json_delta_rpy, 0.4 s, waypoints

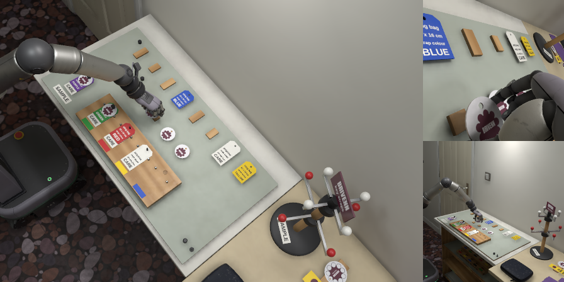R 502 -431 66, 1 -2 -100, 44 -90 2, 34, tips 12 7 104, 12 70 105, 6 37 60, -8 34 53. Base. Camera 118 -1003 1314, 35 26 -90, 76 -63 11

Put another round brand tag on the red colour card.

{"arm": {"position": {"x": -88.7, "y": 4.6, "z": 22.1}, "rotation": {"roll": 0.0, "pitch": 0.1, "yaw": 0.0}, "grip": 0.38, "thumb": {"thumb_x": 0.0, "thumb_y": 1.3, "thumb_z": 0.0}, "index": {"index_x": 0.1, "index_y": -2.4, "index_z": 0.0}, "middle": {"middle_x": 0.0, "middle_y": 0.0, "middle_z": 0.4}, "ring": {"ring_x": 0.0, "ring_y": 0.0, "ring_z": 0.4}}, "base": {"forward": 0.0, "left": -0.1, "turn_left": 0.0}}
